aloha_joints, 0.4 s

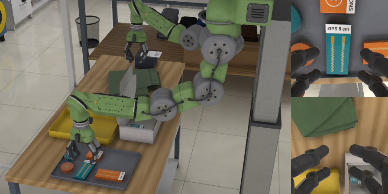R joints 19 -9 86 35 125 152 -79, 502 -305 222, 1 14 -99, -100 0 -1, 28, tips 18 -22 146, 18 22 146, -18 22 146, -18 -22 146. L joints 12 7 47 45 43 -122 25, 553 300 76, -1 -1 -100, -100 8 1, 57, tips 18 36 147, 18 -36 147, -18 -36 146, -18 36 146. Torso joints 752. Base. Camera -7 1570 1141, 21 -84 -50, -97 -24 -1
[0.218, 0.115, 0.822, 0.779, 0.742, -2.133, 0.444, 0.45, 0.018, 0.036, 0.147, 0.018, -0.036, 0.147, -0.018, -0.036, 0.146, -0.018, 0.036, 0.146, 0.331, -0.163, 1.508, 0.616, 2.185, 2.651, -1.374, 0.22, 0.018, -0.022, 0.146, 0.018, 0.022, 0.146, -0.018, 0.022, 0.146, -0.018, -0.022, 0.146, 0.752, 0.000, 0.000, 0.000]

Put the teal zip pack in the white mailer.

[0.219, 0.136, 0.760, 0.778, 0.693, -2.052, 0.386, 0.45, 0.018, 0.037, 0.147, 0.018, -0.037, 0.147, -0.018, -0.036, 0.147, -0.018, 0.037, 0.147, 0.331, -0.159, 1.506, 0.614, 2.185, 2.651, -1.374, 0.22, 0.018, -0.022, 0.146, 0.018, 0.022, 0.146, -0.018, 0.022, 0.146, -0.018, -0.022, 0.146, 0.752, 0.000, 0.000, 0.000]
